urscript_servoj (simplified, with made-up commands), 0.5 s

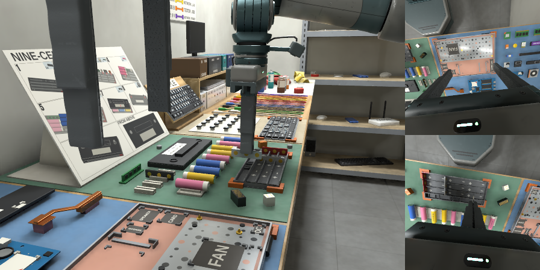R joints 102 3 -101 104 -82 77 -79, 480 103 69, 2 1 -100, 4 100 1, 2. L joints -26 123 24 100 118 -80 22, 529 496 215, 0 0 -100, 0 100 0, 128. Torso joints 601. Base. Camera 376 781 277, 27 -93 -26, -96 -28 -1
right: servoj([1.7851, 0.0572, -1.7639, 1.8218, -1.4250, 1.3387, -1.3731])
right: rq_move(251)
left: servoj([-0.4569, 2.1458, 0.4244, 1.7455, 2.0622, -1.3924, 0.3820])
left: rq_move(0)
set_torso([0.601])
set_base([0.000, 0.000, 0.0000])

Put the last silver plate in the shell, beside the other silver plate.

right: servoj([1.7665, 0.0984, -1.7896, 1.9750, -1.4735, 1.3117, -1.2586])
right: rq_move(255)
left: servoj([-0.4574, 2.1459, 0.4241, 1.7454, 2.0613, -1.3920, 0.3820])
set_base([0.000, 0.000, -0.0001])
